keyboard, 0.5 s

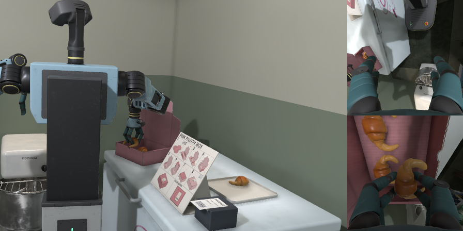R -193 524 2089, 0 100 0, -74 0 -67, 27, tips 19 -21 131, 19 22 131, -19 21 132, -19 -22 131. L -611 304 1744, 38 92 8, -90 39 -20, 112, tips 19 66 131, 19 -66 131, -19 -66 131, -19 66 131. Base. Camera 612, 1 17 99, 100 -6 0

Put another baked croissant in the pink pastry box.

R> f48 w1 x3
